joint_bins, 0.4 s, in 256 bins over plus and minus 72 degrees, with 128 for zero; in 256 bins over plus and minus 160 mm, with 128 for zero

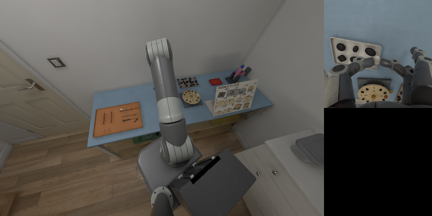R joints 19 50 -15 98 9 41 -34, 549 -284 111, 0 0 -100, 93 -36 0, 13, tips 0 -22 158, 30 95 177, 0 15 161, -30 95 176. Torso joints 883. Base. Head -34 57. Camera -1 117 939, 46 -31 -83, -56 -83 0

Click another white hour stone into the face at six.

145 133 128 119 127 133 111 0 128 128 128 128 128 128 128 128 128 128 128 128 128 128 128 128 128 128
